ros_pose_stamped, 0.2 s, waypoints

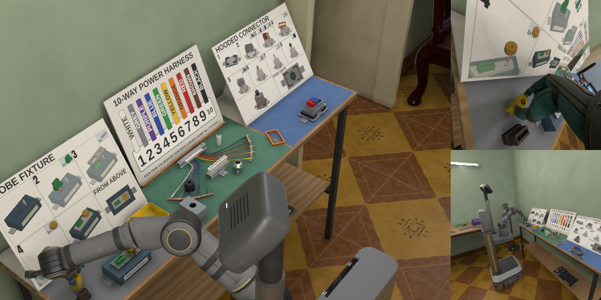R 546 184 39, 0 0 -100, 53 -85 0, 12, tips 13 23 104, 14 58 105, 5 37 58. Base. Camera -467 750 1372, 50 -59 -64, -77 -63 -2
pose: {position: {x: 0.5459, y: 0.1839, z: 0.0392}, orientation: {x: 0.961, y: 0.276, z: 0.001, w: 0.002}}
gripper: {position: 0.0118}
thumb: {thumb_x: 0.0129, thumb_y: 0.0228, thumb_z: 0.1042}
index: {index_x: 0.0138, index_y: 0.0578, index_z: 0.1050}
middle: {middle_x: 0.0053, middle_y: 0.0367, middle_z: 0.0584}
base: {forward: 0.0000, left: 0.0000, turn_left: 0.000}

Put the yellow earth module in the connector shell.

pose: {position: {x: 0.5460, y: 0.1839, z: 0.0390}, orientation: {x: 0.961, y: 0.276, z: 0.001, w: 0.001}}
gripper: {position: 0.0000}
thumb: {thumb_x: 0.0139, thumb_y: 0.0406, thumb_z: 0.0991}
index: {index_x: 0.0154, index_y: 0.0399, index_z: 0.0999}
middle: {middle_x: 0.0053, middle_y: 0.0367, middle_z: 0.0554}
base: {forward: -0.0001, left: 0.0002, turn_left: 0.000}
